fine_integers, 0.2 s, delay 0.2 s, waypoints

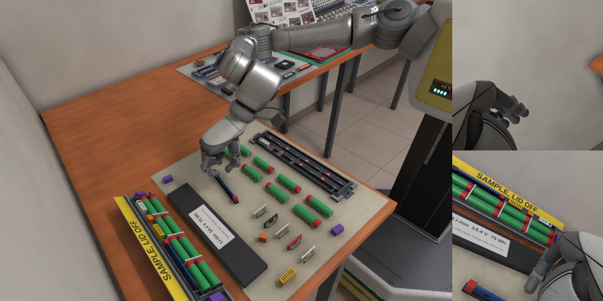R 684 -273 46, 5 -1 -100, 97 -24 6, 5, tips 17 35 122, 19 66 124, 7 47 80, -11 44 71. L 624 299 307, 0 0 -100, -100 0 0, 104, tips 9 10 133, 25 -112 135, 6 -113 135, -11 -113 131. Base. Camera 930 140 530, -41 -64 -65, -79 61 -10
68355,-27341,4588,24406,19131,593,497,1722,3550,12188,1868,6597,12369,714,4736,7976,-1060,4353,7099,62404,29858,30668,22203,-22206,-20,10370,876,1000,13306,2488,-11244,13485,649,-11259,13531,-1133,-11329,13127,0,0,0

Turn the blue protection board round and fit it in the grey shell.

68720,-26865,1588,24332,19183,527,483,1764,3504,12184,1864,6506,12322,709,4661,7868,-1063,4358,7051,62490,29791,30634,22207,-22209,-14,10370,876,1000,13306,2488,-11244,13485,649,-11259,13531,-1133,-11329,13127,-4,3,6
